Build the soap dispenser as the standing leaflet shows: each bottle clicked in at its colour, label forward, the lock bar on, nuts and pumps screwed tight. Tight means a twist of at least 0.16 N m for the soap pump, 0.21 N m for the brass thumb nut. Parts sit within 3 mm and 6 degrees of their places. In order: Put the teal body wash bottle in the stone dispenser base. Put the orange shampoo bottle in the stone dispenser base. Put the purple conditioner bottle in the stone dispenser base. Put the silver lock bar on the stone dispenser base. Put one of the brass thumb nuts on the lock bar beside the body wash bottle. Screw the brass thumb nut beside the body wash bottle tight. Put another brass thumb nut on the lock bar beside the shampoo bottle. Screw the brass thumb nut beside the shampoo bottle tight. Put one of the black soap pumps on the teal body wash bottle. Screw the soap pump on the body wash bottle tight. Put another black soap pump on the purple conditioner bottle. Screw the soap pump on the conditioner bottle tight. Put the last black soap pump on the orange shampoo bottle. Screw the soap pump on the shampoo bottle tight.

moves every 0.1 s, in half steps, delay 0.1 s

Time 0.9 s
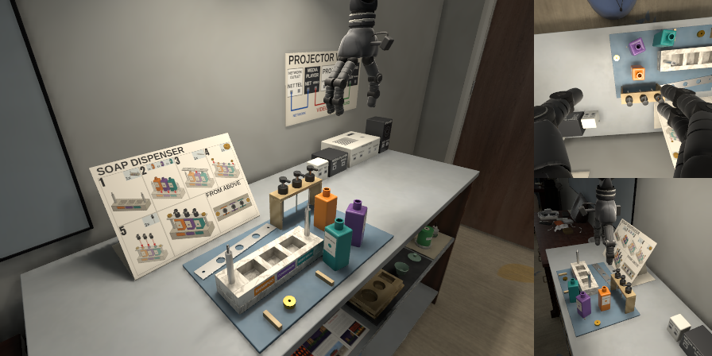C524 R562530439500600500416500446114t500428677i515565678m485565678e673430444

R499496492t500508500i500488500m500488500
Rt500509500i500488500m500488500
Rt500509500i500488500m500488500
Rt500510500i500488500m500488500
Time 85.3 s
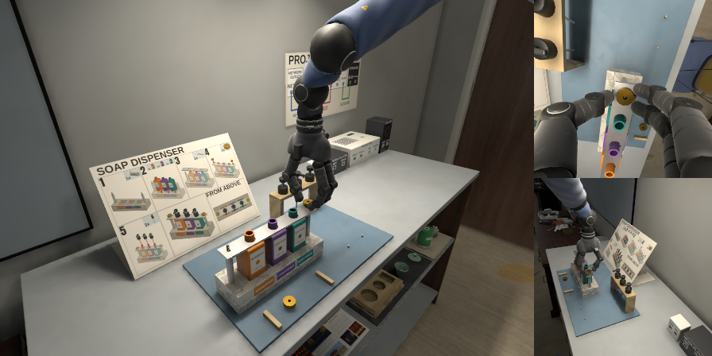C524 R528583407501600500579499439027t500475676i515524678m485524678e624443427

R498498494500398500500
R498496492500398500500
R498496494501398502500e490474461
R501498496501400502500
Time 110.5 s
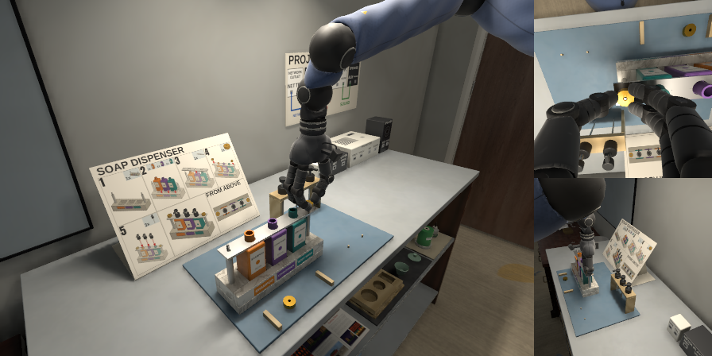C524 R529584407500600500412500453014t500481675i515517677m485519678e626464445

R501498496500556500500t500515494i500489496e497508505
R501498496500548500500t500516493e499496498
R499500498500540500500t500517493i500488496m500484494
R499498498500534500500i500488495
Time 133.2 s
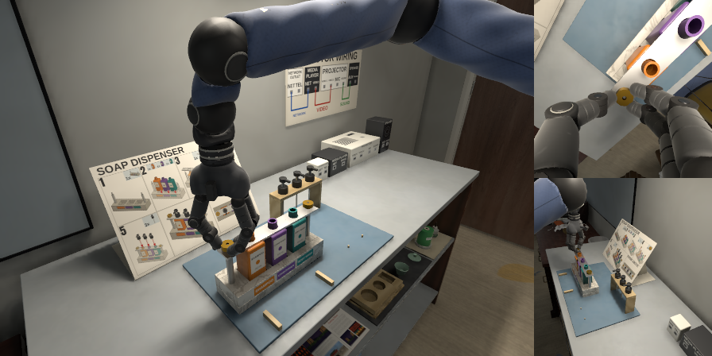C524 R481583366500600500596500472016t500479676i515519678m485517677e577480414

R505500503502596499500
R504498501502590499500e500500500
R504500501500586500500e503496501
R504500501500584500500
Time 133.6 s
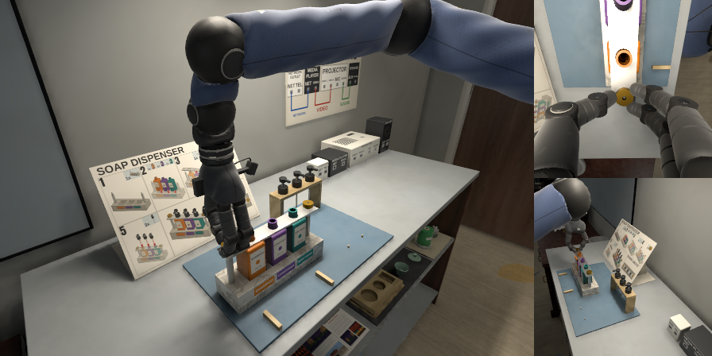C524 R481583366500600500553500415016t500479676i515519677m485517677e577483416

R504498501499582498500e503500501
R506498500499582498500e504492499
R506500500500584500500
R506498498500584500500e502504506
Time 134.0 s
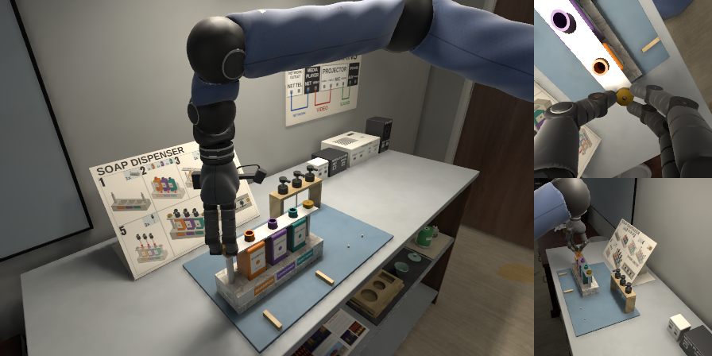C524 R481584367500600500493500400016t500480676i515519678m485517677e577483416

R506498498500582500500e501492497
R506500498500582500500
R506498498500584500500e499508504
R505498496499584498500e503490497
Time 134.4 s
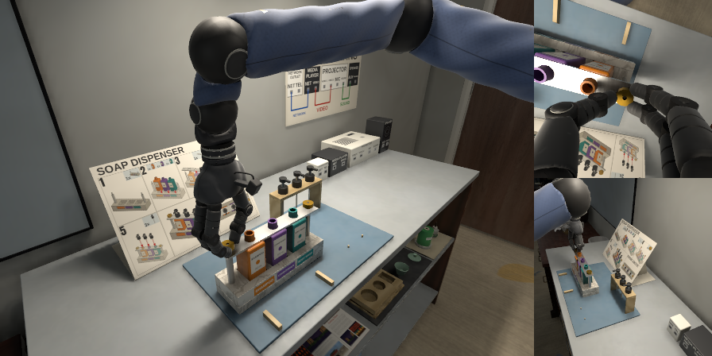C524 R482584367500600500435500424016t500480676i515519678m485517677e577484417

R505500496500582500500
R505498496500582500500e498516507
R505498496500582500500e500498500
R505498494500576500500e503466484
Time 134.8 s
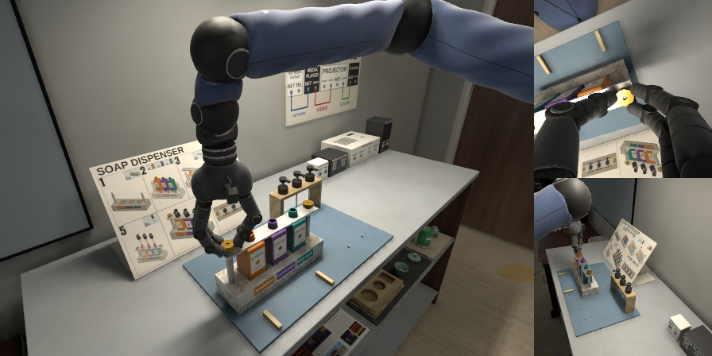C524 R482584367500600500402500478016t500480675i515520678m485517677e577485417

R503498495500562500500t500509497i500492497m500494498e508452479
R503496495500534500500t500502500i500498500m500499500e507462481
R503496497500500500500t500499500i500501500m500501500e507466483
R502496499500464500500t500498500i500502500m500502500e509462481
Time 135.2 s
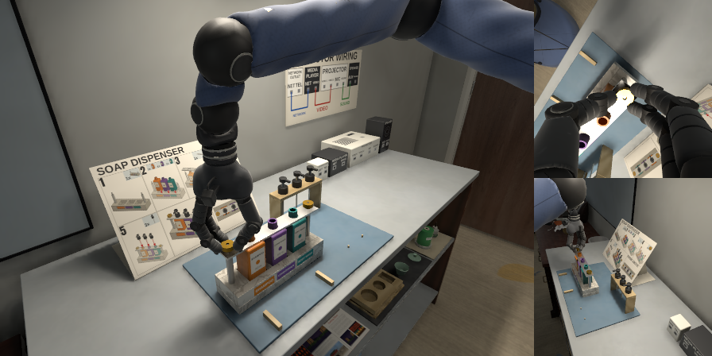C524 R482583366500600500403500523017t500479676i515520678m485518678e579476413

R502494499500438500500t500497500i500502500
R502494499498426501500e505470484
R500496500498422501500t500499500
R500494500500416500500m500501499e503484489
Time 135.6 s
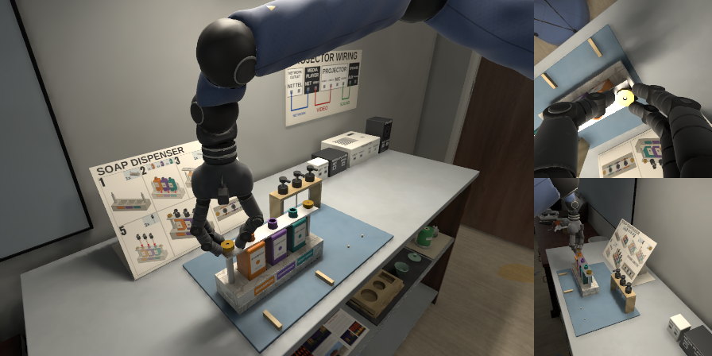C524 R482583366500600500401500483022t500477676i515523678m485520678e580468409

R500496500500408500500
R500496500501402502500
R500496500501398502500m500501500e505462469
R499498498500398500500t500499500i500501500m500502501
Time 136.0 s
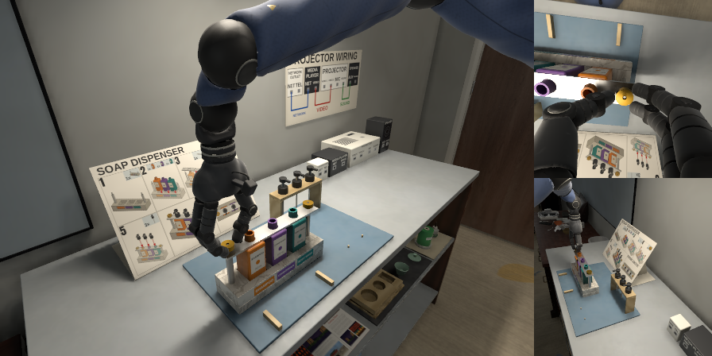C524 R482583367500600500435500424023t500476676i515523678m485521677e581463405

R499498498500406500500m500502501e503466463
R499498498500414500500m500502501
R500496500501418502500e500484481
R499496498501420502500t500499501e499504504
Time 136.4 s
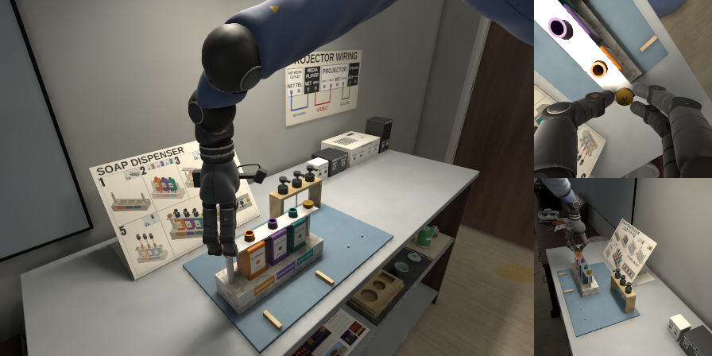C524 R482583367501600500501500400025t500476676i515524678m485523678e582454396

R499498498500420500500m500501500e496510508
R499498498500420500500e495508504
R501498497500420500500e496510508
R503498497500420500500e497508503
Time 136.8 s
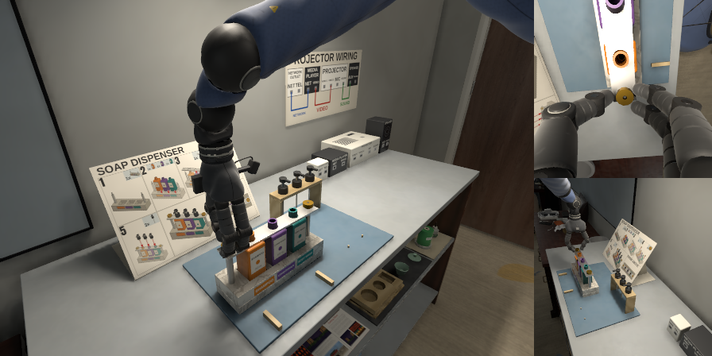C524 R481583367501600500559500419027t500475677i515524678m485524678e582454397

R501498496500420500500e497510505
R501498496500420500500
R501498497500420500500e498502501
R503496495501420502500e498506507
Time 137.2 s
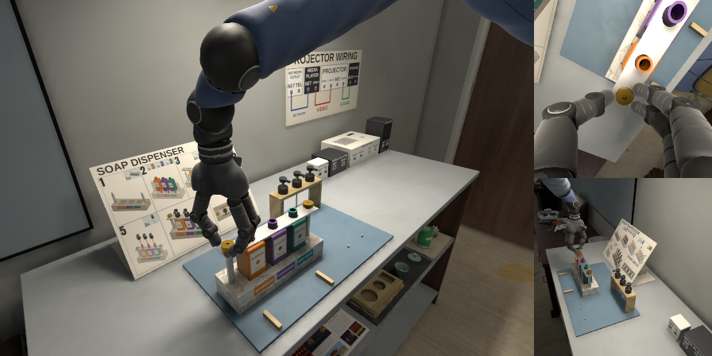C524 R481583366501600500595499468027t500475677i515524678m485524678e581455396

R503498497501420502500e499510509
R503498497500418500500e497502499
R501498497500420500500e498504501
R501496497500420500500e499498498
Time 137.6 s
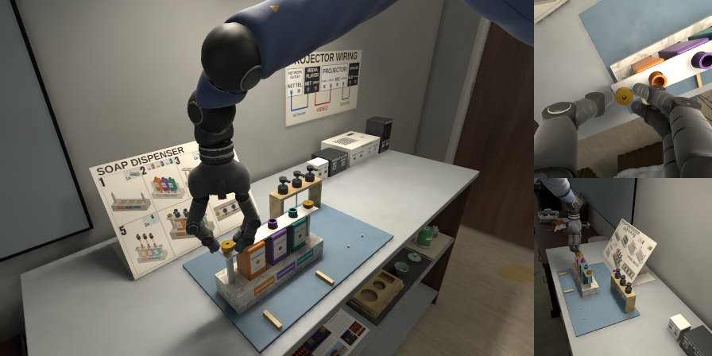C524 R481583366500600500596500528027t500475677i515524678m485524678e581455397

R503498497500420500500e499504503
R503498497500420500500e499498498
R504500499500420500500e499504504
R504498499501420502500e500500500
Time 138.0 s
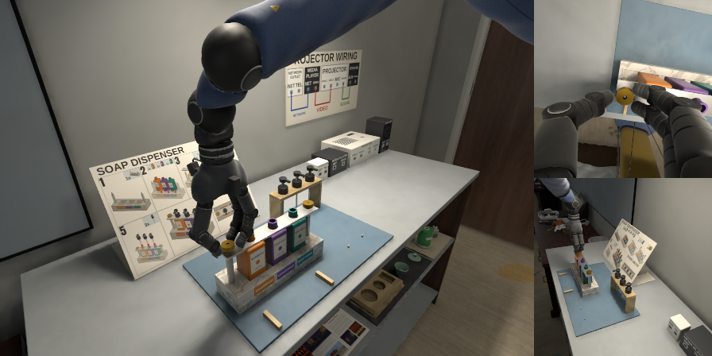C524 R481583365500600500562500578027t500475677i515524678m485524678e581454396

R504500499500420500500e499506504
R504500499500418500500e499500498
R504500499500420500500e499504504
R504500499500422500500t500506500i500495500m500495500e500500500
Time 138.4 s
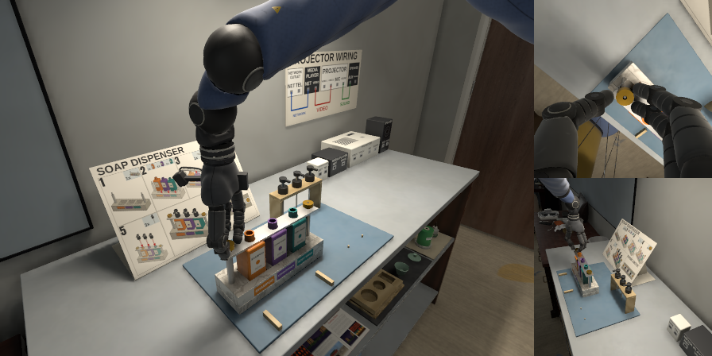C524 R482583365500600500505500600027t500475677i515524678m485524678e582454396

R502500499500426500500e499498498
R502498499501446502500t500506500i500495500
R504496499500476500500t500501499i500499499m500499500
R504496499500494500500t500507497i500495498m500496499
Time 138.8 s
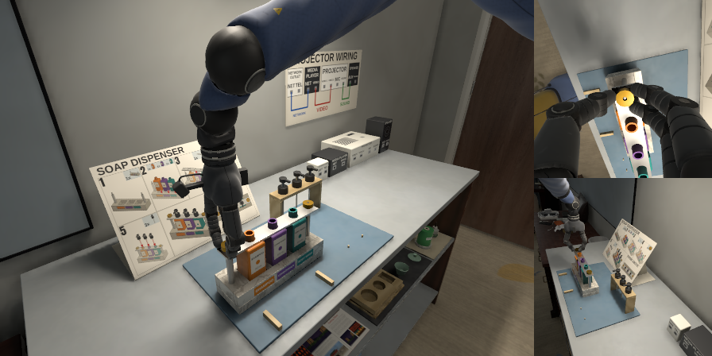C524 R482584366500600500455500589019t500478677i515520679m485520678e582453396

Rt500513495i500490496m500492497
Rt500517493i500487495m500488495
Rm500489496
R502496499500506500500i500487496
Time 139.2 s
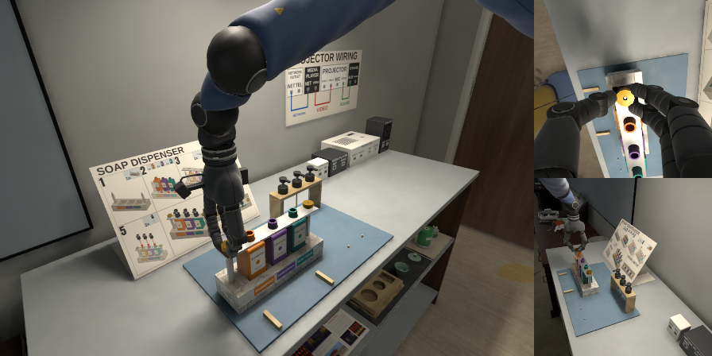C524 R482584365500600500452500588017t500480676i515520678m485519677e582452396

R499496498500530500500t500515494
R499496498500558500500
R500496500500584500500
R498496501500600500500
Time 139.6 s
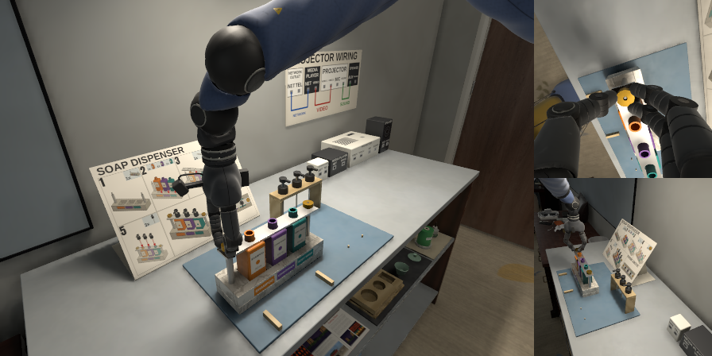C524 R482584365500600500473500596016t500481676i515519678m485518677e582455398

R498496501500604500500
R500496500500602500500
R500496500500602500500
R500496500499602498500
